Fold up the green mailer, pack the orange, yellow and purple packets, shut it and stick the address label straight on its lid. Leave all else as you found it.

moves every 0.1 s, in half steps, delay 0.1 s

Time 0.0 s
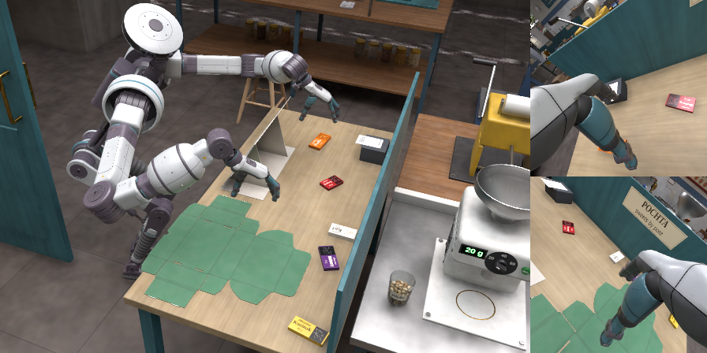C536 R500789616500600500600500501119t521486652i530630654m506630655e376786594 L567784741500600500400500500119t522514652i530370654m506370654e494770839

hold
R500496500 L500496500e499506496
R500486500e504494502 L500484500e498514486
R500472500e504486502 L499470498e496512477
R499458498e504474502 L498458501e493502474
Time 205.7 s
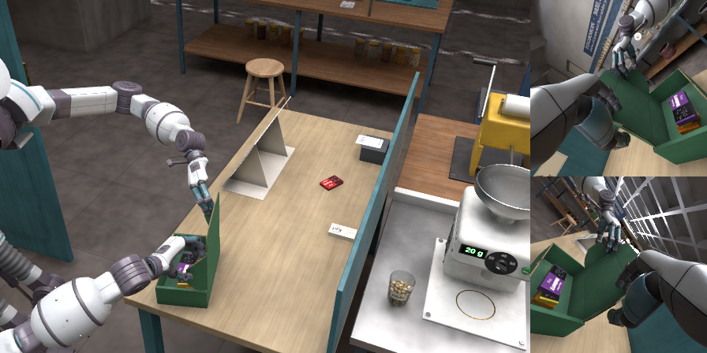C536 R456783524552580531526451583049t522524653i529593654m506595654e328786438 L465785592543580458496548588048t523476653i530407654m506406655e368756722

R510478461527508523500t499492501i500504501m500501501 L518476538477494527500i500496501e489508505
R511492477523508528500t499486502 L516492520482492532500
R515500486521508530500 L517498510486492536500m500499500
R515506488522508532500 L517504506488492538500m500499500
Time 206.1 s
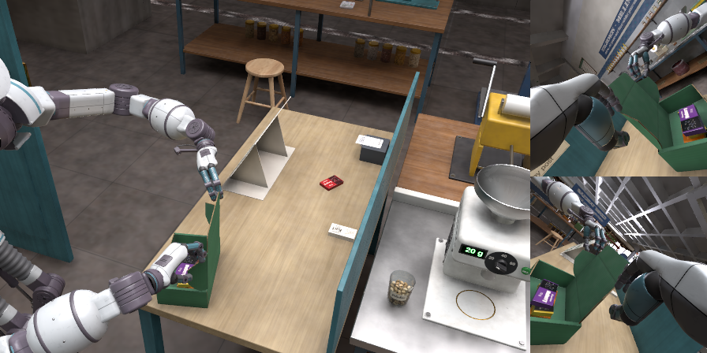C536 R457778516542579545537440571043t521528653i530591654m506592654e327786438 L468780600530579446484560578049t522476653i530407655m506408655e365758724

R513504488524508532500 L515502506486492536500
R511504489522508532500 L515504508486492536500
R511504489522508532500 L513506511488492536500
R513504488521510530500 L515506508488492536500e511494493
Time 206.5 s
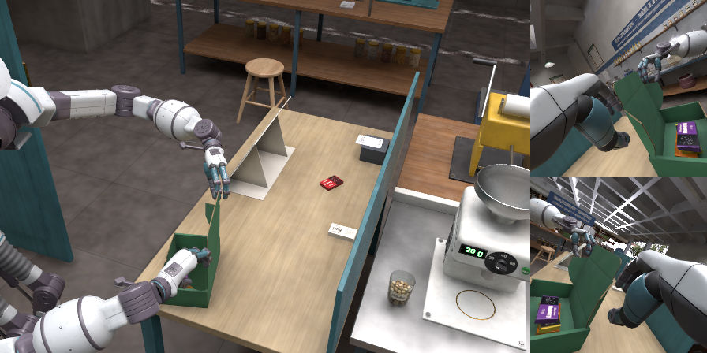C536 R459779514526579556554440559049t521523653i530593654m506593655e330786439 L471781602512579440464560571050t522477653i530407655m506407655e367759722

R511508489521510530500 L515508508488492536500
R511510487522508532500e508494499 L515508508486492536500
R511510489522508532500 L513508509486492536500
R511510489522508532500 L513510509488492536500
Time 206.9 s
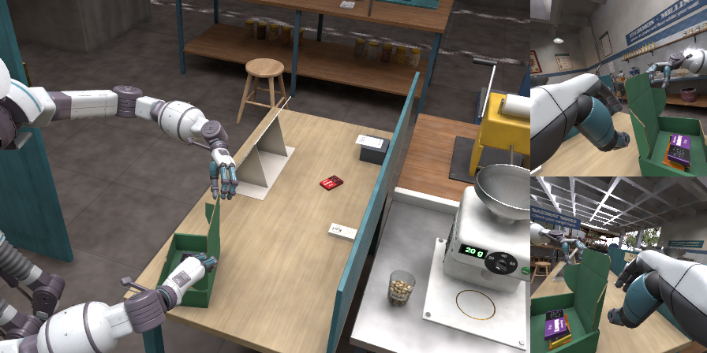C536 R461780512512574567570446547049t521523653i530593654m506593655e332785440 L473782603496574433445554563050t522477653i530407655m506407655e369759720

R509510489521508530500 L513510509488492536500
R509512489521508530500 L511510509488492536500
R507514489521508530500 L509512509488492536500e506500495
R507512489522508532500 L509512507486492536500
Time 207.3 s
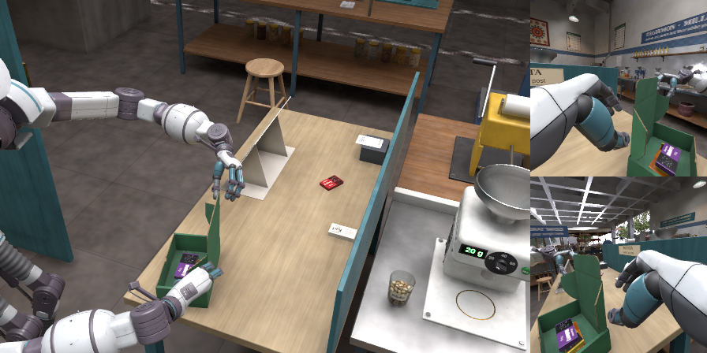C536 R463782510499562578585459533049t521523653i530593654m506593655e333785441 L475784605480563425427542554050t522477653i530407655m506407655e371760718

R507514489522508532500 L509514507486492536500e501518492
R507514491522508532500 L509516507488492536500e499524490
R505516491521508530500 L509514509488492536500e499522490
R505514489521510530500 L507514509488492536500e495526491
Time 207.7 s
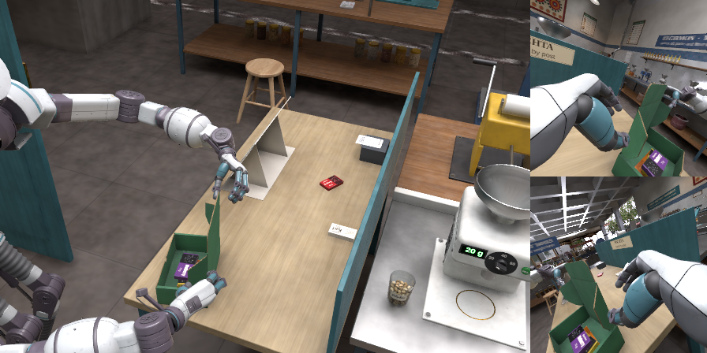C536 R464784508491548587594475523049t521523653i530593654m506593655e334786441 L476786606470549418415526547050t522477653i530407655m506407655e371764716

R503516492522508532500 L505516507486492536500e495530489
R503516492522508532500 L505516506486492536500e493534489
R503514494519508526500 L505514506489492531500e493524493
R502514496514506521500 L503514506491494525500e496514496
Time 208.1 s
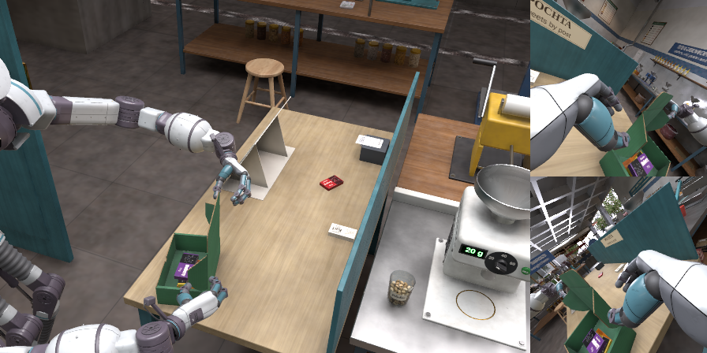C536 R464786507488533593598491516049t521523653i530593654m506593655e333787442 L477788607465534413409510541050t522477653i530407655m506407655e370768714

R500504498507502511500 L502504504494496515500
L500504502
hold
hold
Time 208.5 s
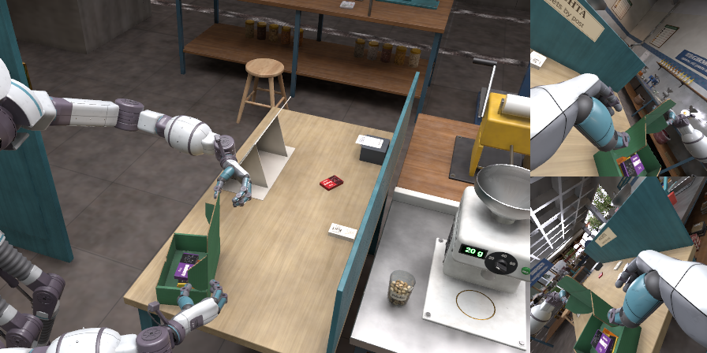C536 R464787506487526596599500514049t521523653i530593654m506593655e333787442 L477789608464526410407500538050t522477653i530407655m506407655e370770714

R506504515 L496504484
R512506533500498500500 L492506469500496498500
R518510548500494500500e527506521 L487510455500494498500
R518510550500494498500t500501500i500499500m500499500e529506521 L482510452500494498500t500498500i500503500m500502500
